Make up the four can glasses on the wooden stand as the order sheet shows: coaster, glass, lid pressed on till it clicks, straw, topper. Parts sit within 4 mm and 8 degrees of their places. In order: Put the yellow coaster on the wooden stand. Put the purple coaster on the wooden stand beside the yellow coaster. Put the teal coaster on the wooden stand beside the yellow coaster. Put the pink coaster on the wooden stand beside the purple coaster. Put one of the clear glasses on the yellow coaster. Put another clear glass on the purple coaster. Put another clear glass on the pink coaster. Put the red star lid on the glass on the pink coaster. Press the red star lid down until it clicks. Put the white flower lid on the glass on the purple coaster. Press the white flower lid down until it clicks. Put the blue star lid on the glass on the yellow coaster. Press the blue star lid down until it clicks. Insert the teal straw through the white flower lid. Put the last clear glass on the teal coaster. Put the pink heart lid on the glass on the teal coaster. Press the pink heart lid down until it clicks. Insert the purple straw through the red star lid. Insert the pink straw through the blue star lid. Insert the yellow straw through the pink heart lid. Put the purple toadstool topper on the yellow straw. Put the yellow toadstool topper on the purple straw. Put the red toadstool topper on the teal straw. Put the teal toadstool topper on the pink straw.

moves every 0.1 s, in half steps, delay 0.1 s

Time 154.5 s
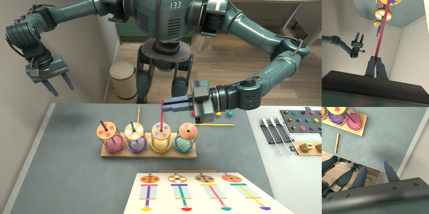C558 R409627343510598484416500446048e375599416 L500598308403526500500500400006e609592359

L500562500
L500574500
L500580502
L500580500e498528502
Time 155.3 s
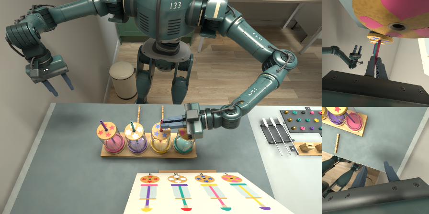C558 R409627342510598484416500446048e375599416 L500627308403525500499499400006e608605360

L500514500
hold
hold
L500502500500500500515
hold
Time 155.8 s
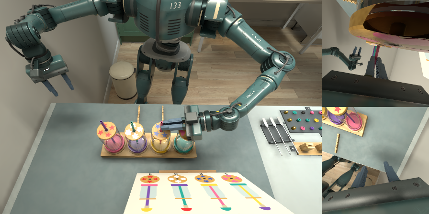C558 R409627343510598484416500446048e375599416 L500629308403525500500499400006e608606360

hold
hold
hold
hold
L500476500
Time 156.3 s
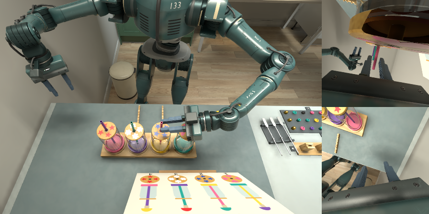C558 R409627343510598484416500446048e375599416 L500629308403525500500499400021e608606360

L502450502500500498500
L508424506500500492500
L516416512500500486500
L529438517501500476500
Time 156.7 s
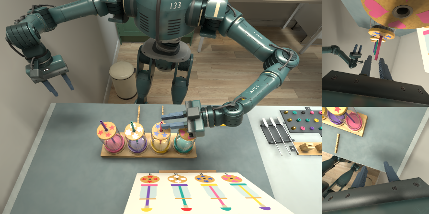C558 R409627342510598484416500446048e375599416 L501620308404528500500499400021e609601360

L539476523501500468500
L543512525501502464500e517454518
L545534527499502462500
L545544527499500462500
